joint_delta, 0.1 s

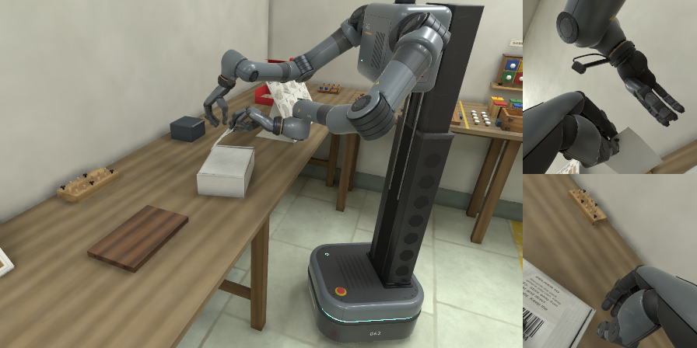R joints 44 22 -43 84 26 -89 60, 638 -74 953, -24 4 -97, 95 -20 -24, 16, tips 17 30 124, 25 63 125, 6 63 125, -14 64 121. L joints 40 45 -75 113 129 68 -76, 585 30 971, 84 -14 -52, -51 10 -85, 0, tips 16 -42 123, 24 -53 125, 6 -54 124, -14 -43 56. Torso joints 737. Base. Camera 597 1164 1395, -8 -88 -47, -100 9 2

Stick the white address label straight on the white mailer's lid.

R543447479414495525511500t500500500i500499500m500500500r500500500 L492496496483489493517501t502489496i499509497m500506497r500500500
